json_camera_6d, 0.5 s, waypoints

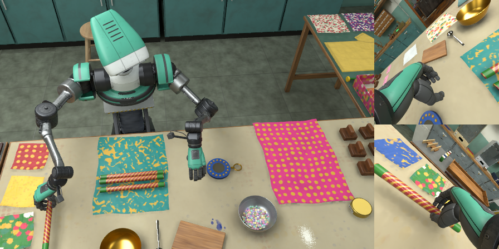R -586 348 1467, -1 67 74, -97 17 -17, 18, tips 16 31 124, 22 65 125, 4 64 125, -13 61 121, -27 61 110. L 22 217 1544, -1 66 75, -10 -75 65, 33, tips 15 -23 124, 21 -70 126, 4 -71 125, -13 -71 122, -27 -74 109. Base. Camera 2270, 1 -66 -75
{"right": {"position": [-0.586, 0.348, 1.467], "rotation": [0.244, 0.723, -0.647, -0.970, 0.173, -0.172], "gripper": 0.018, "thumb": [0.016, 0.031, 0.124], "index": [0.022, 0.065, 0.125], "middle": [0.004, 0.064, 0.125], "ring": [-0.013, 0.061, 0.121], "little": [-0.027, 0.061, 0.110]}, "left": {"position": [0.022, 0.217, 1.544], "rotation": [-0.995, 0.065, -0.073, -0.096, -0.750, 0.654], "gripper": 0.033, "thumb": [0.015, -0.023, 0.124], "index": [0.021, -0.070, 0.126], "middle": [0.004, -0.071, 0.125], "ring": [-0.013, -0.071, 0.122], "little": [-0.027, -0.074, 0.109]}, "base": [0.000, 0.000, 0.000]}

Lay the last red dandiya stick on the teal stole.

{"right": {"position": [-0.526, 0.287, 1.489], "rotation": [0.457, 0.670, -0.585, -0.889, 0.336, -0.311], "gripper": 0.003, "thumb": [0.016, 0.058, 0.113], "index": [0.021, 0.048, 0.119], "middle": [0.005, 0.055, 0.121], "ring": [-0.012, 0.058, 0.121], "little": [-0.027, 0.061, 0.110]}, "left": {"position": [0.022, 0.217, 1.545], "rotation": [-0.995, 0.065, -0.072, -0.096, -0.750, 0.655], "gripper": 0.033, "thumb": [0.015, -0.022, 0.124], "index": [0.021, -0.070, 0.126], "middle": [0.004, -0.071, 0.125], "ring": [-0.013, -0.071, 0.122], "little": [-0.027, -0.073, 0.109]}, "base": [0.000, 0.000, 0.000]}
